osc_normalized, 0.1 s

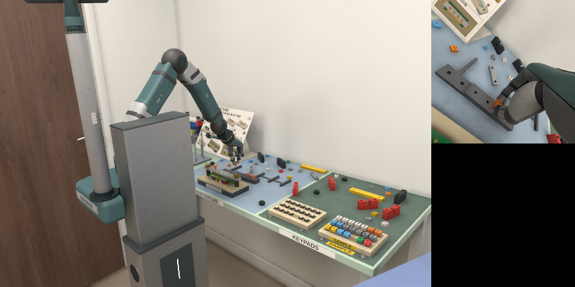R 81 -537 958, 0 -1 -100, 1 -100 1, 2, tips 15 34 124, 16 58 125, 6 44 69. Base. Camera -987 507 1518, 72 -62 -30, -66 -74 -6

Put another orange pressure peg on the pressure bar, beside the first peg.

[0.014, 0.123, 0.050, -0.004, 0.001, 0.013, 1.00, 0.000, 0.007, -0.004, 0.000, 0.000, 0.000, 0.000, 0.000, -0.006, 0.000, 0.000, 0.000]
